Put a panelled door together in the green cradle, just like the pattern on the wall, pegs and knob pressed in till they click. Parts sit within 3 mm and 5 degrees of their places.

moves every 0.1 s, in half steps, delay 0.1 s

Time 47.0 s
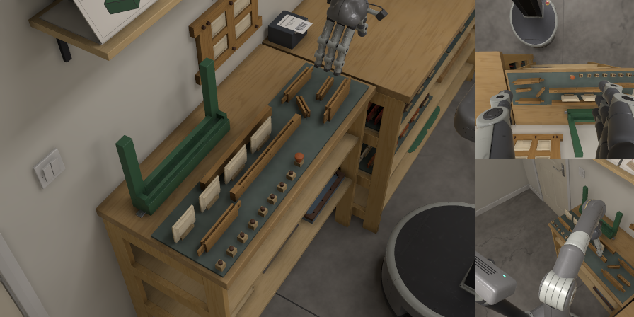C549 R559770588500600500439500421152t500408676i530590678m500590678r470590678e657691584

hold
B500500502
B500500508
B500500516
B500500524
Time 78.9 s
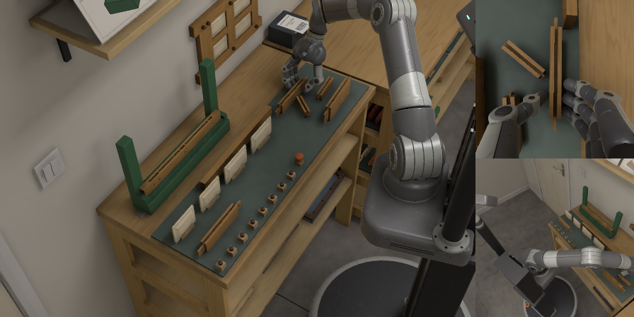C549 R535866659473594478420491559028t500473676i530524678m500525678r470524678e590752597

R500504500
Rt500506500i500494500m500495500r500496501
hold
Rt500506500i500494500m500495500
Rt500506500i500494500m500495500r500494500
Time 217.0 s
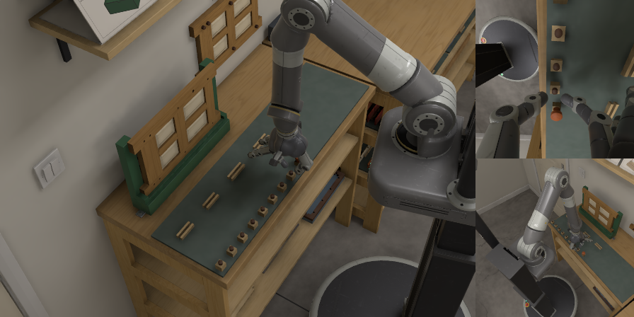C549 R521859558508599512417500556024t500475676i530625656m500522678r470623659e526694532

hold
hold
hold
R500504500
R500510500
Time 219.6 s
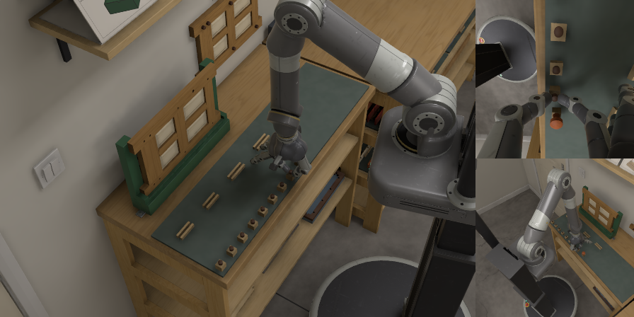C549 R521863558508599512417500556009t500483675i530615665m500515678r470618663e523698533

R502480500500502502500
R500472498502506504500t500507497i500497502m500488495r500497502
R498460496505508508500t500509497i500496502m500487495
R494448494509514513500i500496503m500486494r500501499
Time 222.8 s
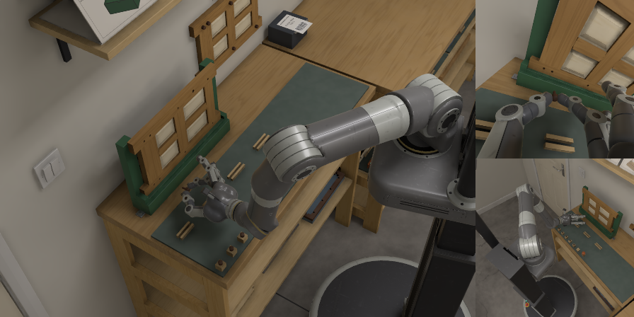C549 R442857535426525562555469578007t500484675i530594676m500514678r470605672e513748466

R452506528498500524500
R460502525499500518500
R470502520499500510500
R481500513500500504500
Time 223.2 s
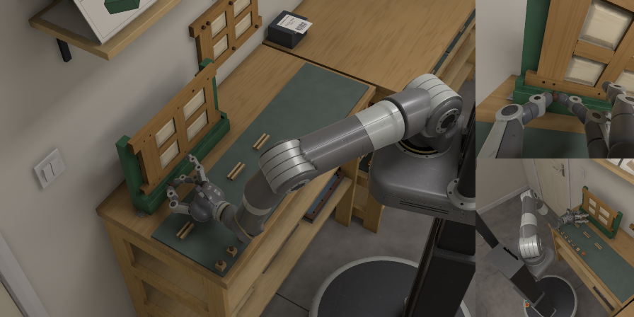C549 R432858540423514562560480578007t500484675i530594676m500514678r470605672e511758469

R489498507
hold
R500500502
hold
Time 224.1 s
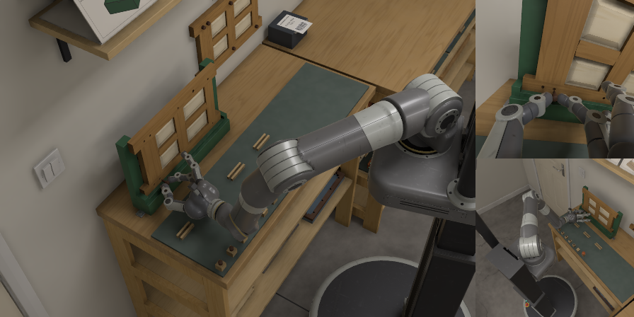C549 R429858542423513562560481578007t500484675i530594676m500514678r470605672e510758471

R491500507
R493500508
R494500506
hold
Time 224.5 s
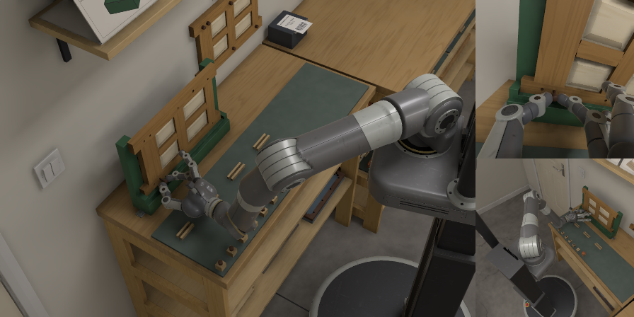C549 R427858544423513562560481578007t500484675i530594676m500514678r470605672e510759472

R498500502
hold
hold
hold
R498498502
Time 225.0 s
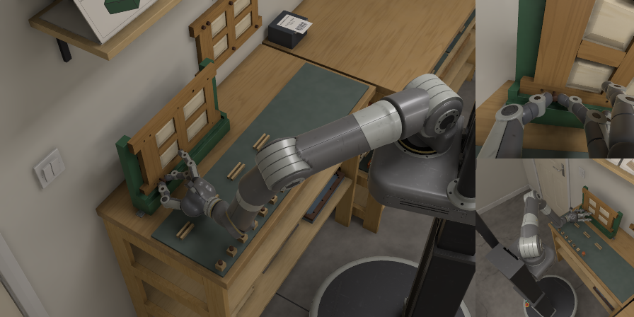C549 R427858544423513562560481578007t500484675i530594676m500514678r470605672e510759472

R496498504t500508497m500487495r500502499
R496500504t500503499m500496498r500501500
Rt500499500m500501500
Rt500498500m500502500
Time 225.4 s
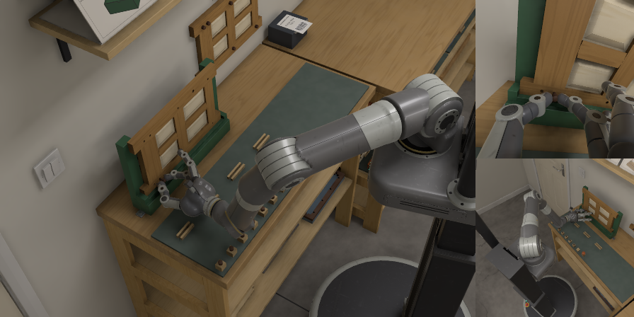C549 R426858544423513562560481578008t500484675i530594676m500515678r470607671e510759473

Rt500497500
Rt500498500
R502500498i500502499r500502499
R515500491
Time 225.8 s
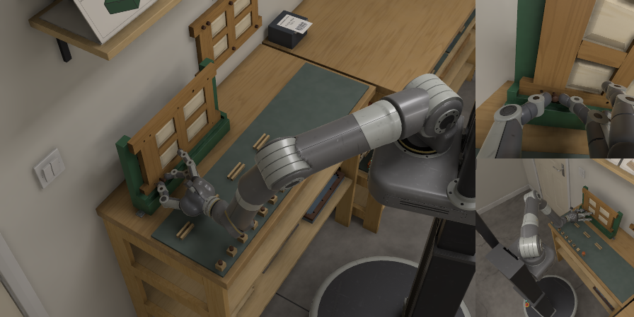C549 R426857544423513562560481578012t500482675i530594676m500517678r470605672e509759473

R525500484t500499500
R519500487i500506497r500504497
Ri500517491m500501500r500510493
Ri500518490r500513490
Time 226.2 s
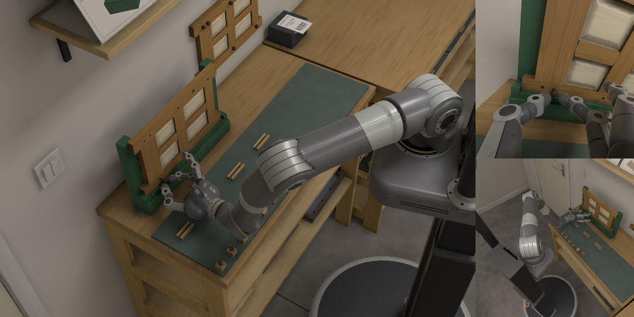C549 R430857542423513562560481578013t500481675i530599674m500517678r470608670e511758470

Rt500503500i500523485m500496500r500515488
hold
Rt500504500m500495500
Rt500504500m500495500
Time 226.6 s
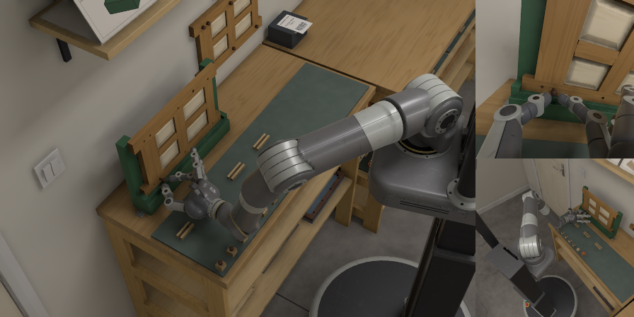C549 R430858542423513562560481578008t500483675i530623659m500514678r470623658e511758470

Rm500495500
Rt500504501m500495500
Rt500504501m500496500
Rt500504500
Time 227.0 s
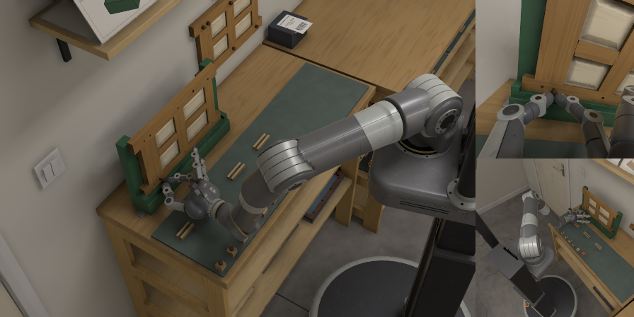C549 R430858542423513562560481578000t500487676i530623659m500509678r470625657e511758470

Rt500501499m500498499
Rt500505498i500500499m500491497r500498501
R498500502t500503499i500497502m500494498r500495504
R492500505i500496503r500494505
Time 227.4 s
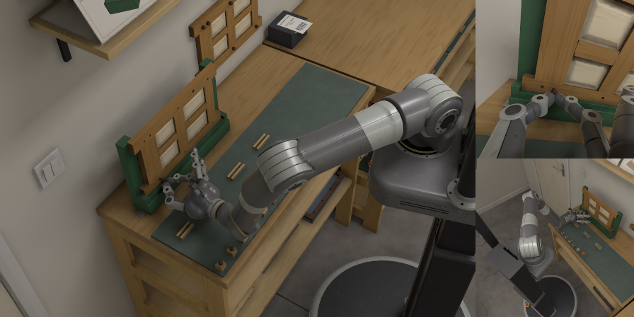C549 R430858542423513562560481578000t500488676i530619662m500507678r470622659e511758470

R485500511t500503499i500499501m500495498r500492506
R483498513t500505498m500492497r500492506
R481498513
R481498513m500492497
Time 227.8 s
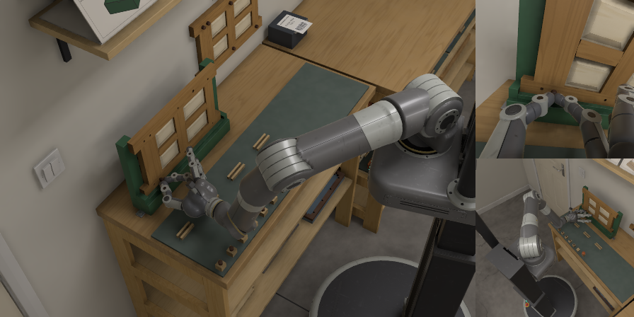C549 R427858543423513562560481578000t500488676i530617663m500507678r470614665e510759472

R481498515
R485498511r500499501
hold
hold
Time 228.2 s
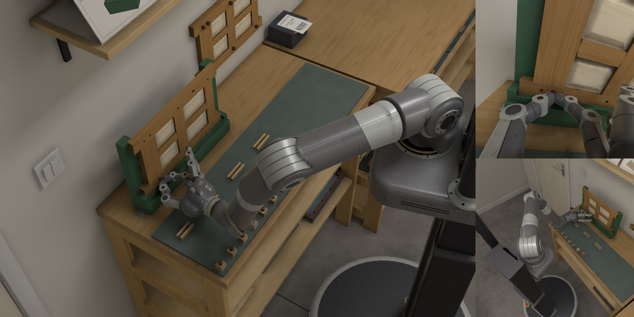C549 R426858544423513562560481578000t500488676i530618663m500507678r470613667e509759473

R492498503t500502499m500496499
R500498498t500499500m500499500
R517496489496500498500t500498500m500501500r500500499
R536494481492500493500t500497500m500503500
R554492474489502487500t500491500i500503497m500511500r500506496
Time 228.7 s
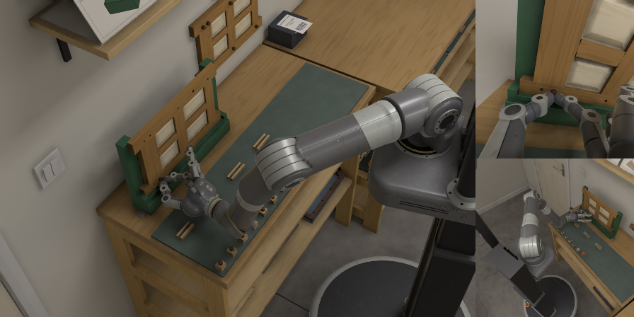C549 R429857543423515562559481578000t500487676i530618663m500508678r470612667e510755471

R562490475485504483500t500489500i500505496m500514500r500508494
R566486479480506476500r500509494
R569484485476506472500r500507495
R571480494476506472500i500505496r500505496
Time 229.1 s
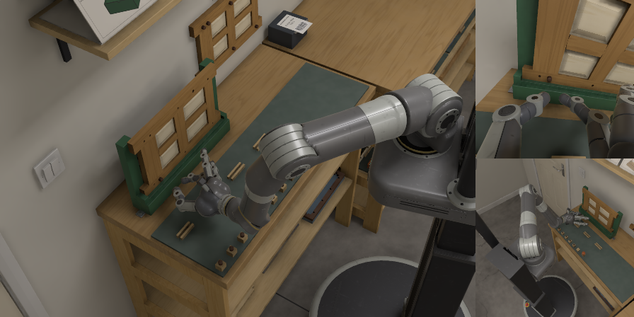C549 R443855538429534561559482579021t500477676i530620661m500521678r470621660e513735471

R570480498476504470500i500504496r500502498
R570478502474504470500i500503497
R572480504474504470500r500503497
R574480508474504470500
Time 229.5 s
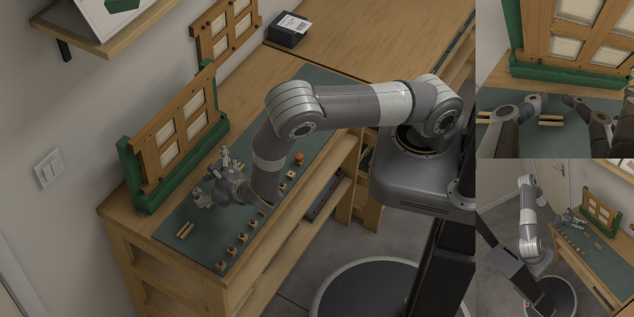C549 R459852537440559555558484580024t500475676i530624657m500522678r470622660e517713481

R574480508474504468500
R571480512474504468500
R571482514474502470500
R571484516472502470500
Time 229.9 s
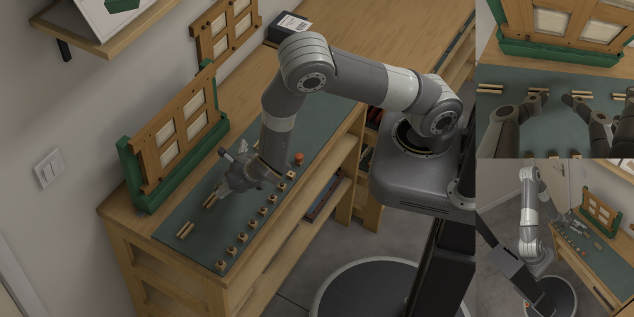C549 R475848538457579543556486581024t500475676i530625657m500522678r470622659e525696495

R571486518472502470500
R573488518472502472500
R573490520472502472500
R571496522472502470500
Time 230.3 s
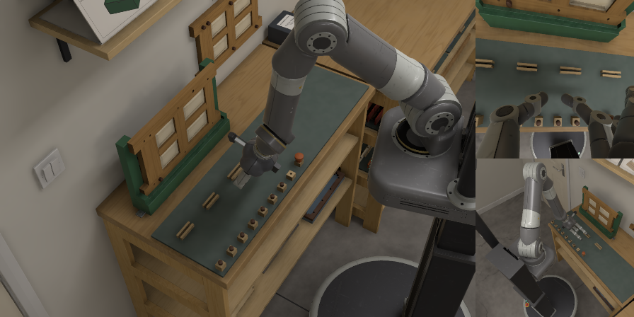C549 R491846541476593527555491583024t500475676i530625657m500522678r470622659e532685508

R569504521472502470500
R563516519472502472500
R557526521472504474500
R547536518474504476500
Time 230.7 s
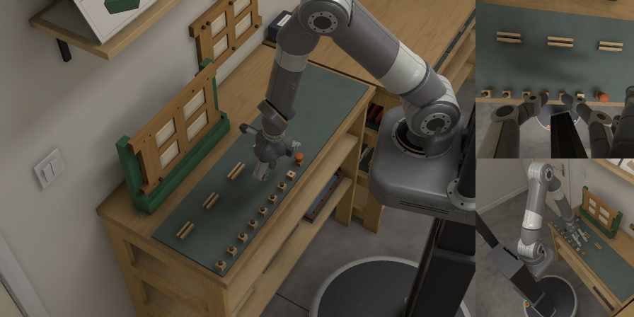C549 R506848545496600507555496584024t500475676i530625657m500522678r470622659e532686519

R533542515478502478500
R519544510485500485500
R512538505491500491500
R506524502494500496500
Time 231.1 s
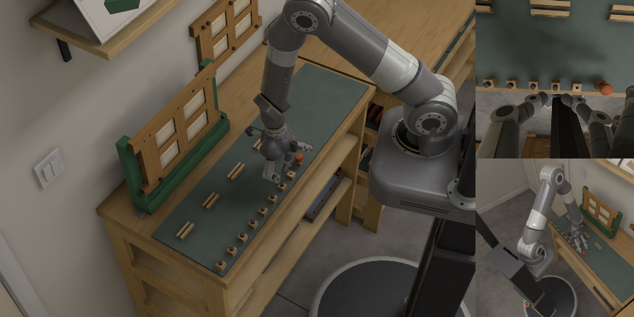C549 R513857547510599493555500583024t500475676i530625657m500522678r470622659e525695528

R502514500
hold
R500502500
hold
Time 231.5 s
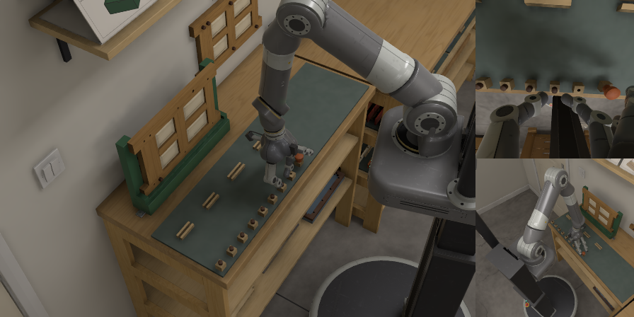C549 R514859547511599492555501583024t500475676i530625657m500522678r470622659e523697529

hold
R500504500
R498510500
R498516502
R498520502
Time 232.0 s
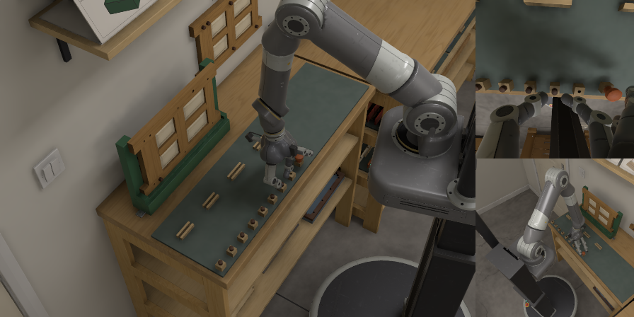C549 R513861547511599492555501583024t500475676i530625657m500522678r470622659e522698530

R500520500
R500516500
R500510500
R500506500
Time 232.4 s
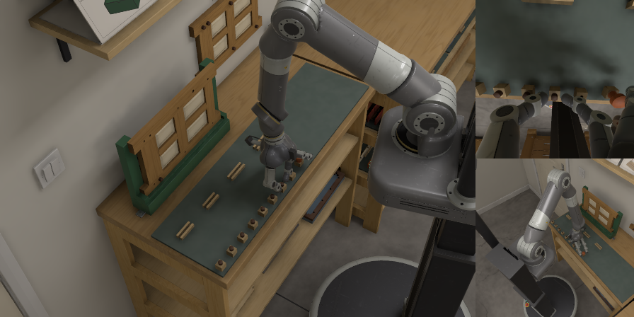C549 R513865548511599492555501583024t500475676i530625657m500522678r470622659e520701532

hold
hold
Rt500504500m500495500r500503497
Rt500505500
Rt500505500m500495500
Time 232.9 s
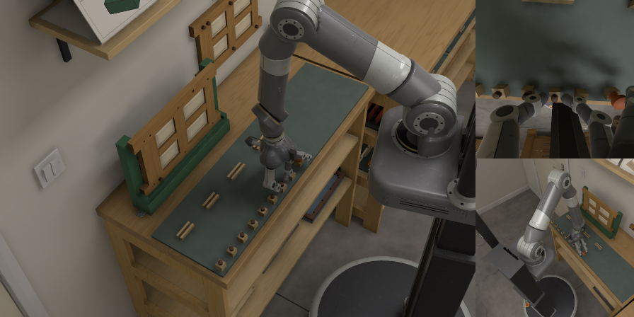C549 R513865548511599492555501583020t500477676i530625657m500520678r470622659e520701532

Rt500505500m500495500r500503497
Rt500502500m500499500
Rt500504498i500498502m500493497r500502498
Rt500504498i500494505m500492496r500500499
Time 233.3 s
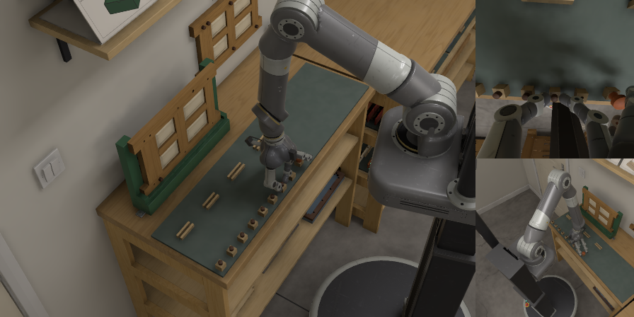C549 R513865548511599492555501583014t500480676i530624657m500518678r470621660e520701532

R502498500t500505498i500493506m500491497r500499501
R500494500i500493505r500499501
R500490500t500504499i500494505m500494499
R500484500t500505499i500494504m500494498r500499500
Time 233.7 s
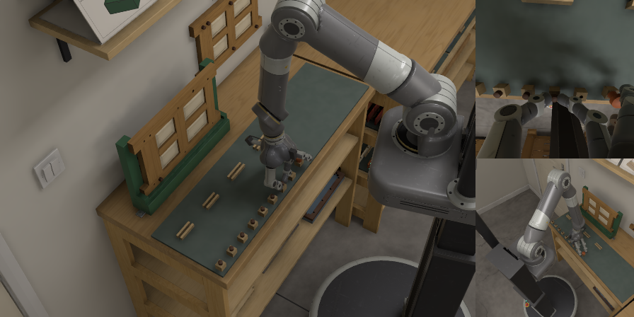C549 R513864548511599492556501583009t500482675i530616664m500514677r470618663e521700532

R500482500t500506498i500492505m500493497r500497502
R498480500502500500500t500504499i500492505m500494498r500495504
R494472498506500504500i500492505r500492505
R489462493507500511500i500492504r500492505
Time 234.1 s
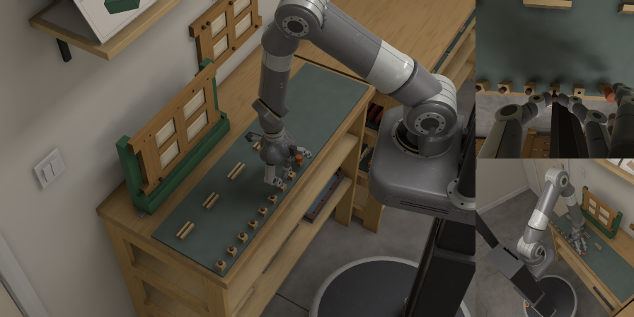C549 R512859547510599494555500583009t500482675i530607670m500515678r470613666e524696528

R479454488511500519500t500505499i500492504r500494504
R467454485516498525500i500494503r500492505
R453464480520496528500
R444474477520496530500t500505498i500497502m500492497r500495503
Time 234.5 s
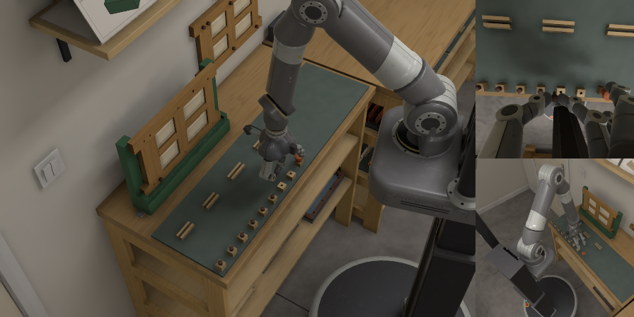C549 R505850544492600505554500584009t500483676i530599674m500515678r470604672e533686526

R438484475522498530500t500506497i500497502m500490496r500497502
R434492477522498532500t500507497m500488496r500497501
R430500474522496532500t500508497i500497501m500487495r500498501
R430506476524496530500t500509497m500485494
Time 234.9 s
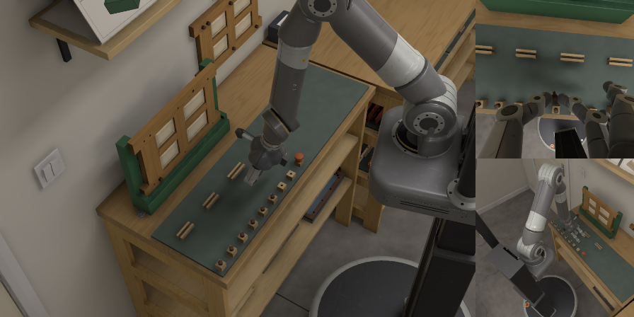C549 R490848539470593520552499585008t500483675i530596676m500515678r470600674e532687528

R428508476524498530500t500510496m500484493r500497501
R428512474524498532500r500498501
R429514478524498532500m500483493r500498501
R429516482526498530500r500497501
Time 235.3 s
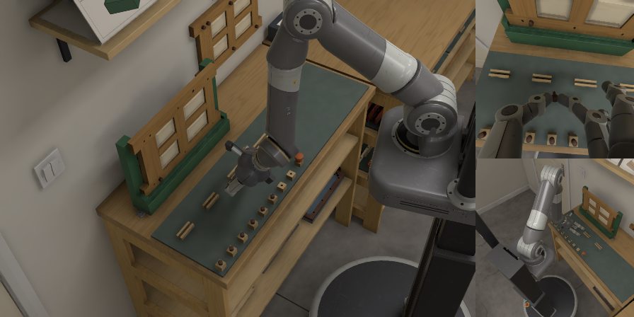C549 R474849535450580534551495586007t500484675i530595676m500514678r470598675e522697522

R427518482526498528500
R427520482526498528500
R427520486528500528500
R429520490528500528500
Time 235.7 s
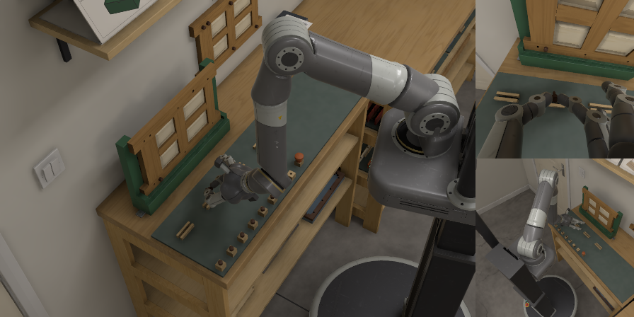C549 R458852531435560547552490585007t500483675i530595676m500514678r470595676e511713509

R428520492528500528500
R428520496528502528500
R427520504528502528500
R429518508526502528500
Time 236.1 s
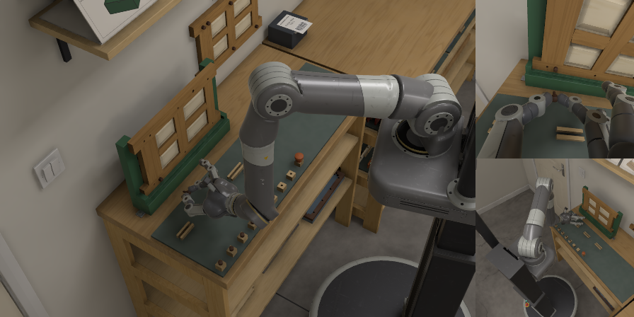C549 R442856531426535557555484582007t500483675i530595676m500514678r470595676e505734497

R435514515522502524500
R442510520519502520500
R454508520513502515500
R467506517507500509500
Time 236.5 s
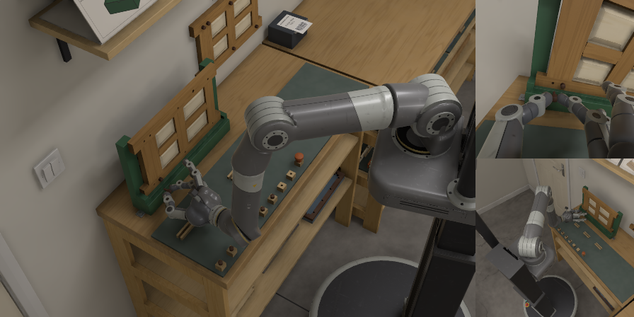C549 R429857534423515562560481578007t500483675i530595676m500514678r470595676e503750493

R479504512t500509497m500486495
R489502509t500508497i500499501m500488495
Rt500504499m500493498r500499500
R500500502i500501500r500501500
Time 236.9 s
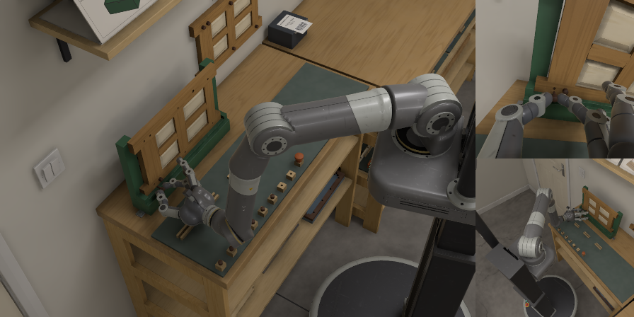C549 R426858536423513562560481578008t500483676i530594676m500515678r470594676e503753494

Ri500502499r500502499
Rt500505498r500503499
hold
R498500502
R496498504
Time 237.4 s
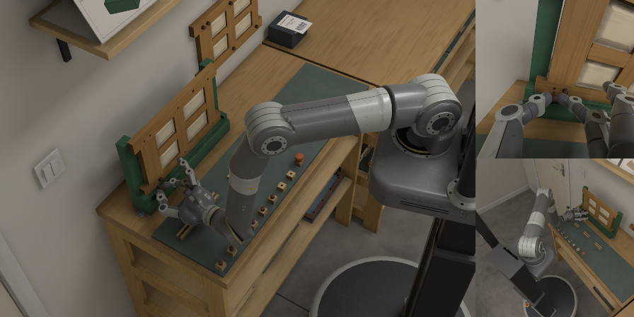C549 R426858536423513562560481578008t500483676i530596675m500515678r470597675e503752494

R493498508i500501499m500492497
R493498508
R493498508
R491498507
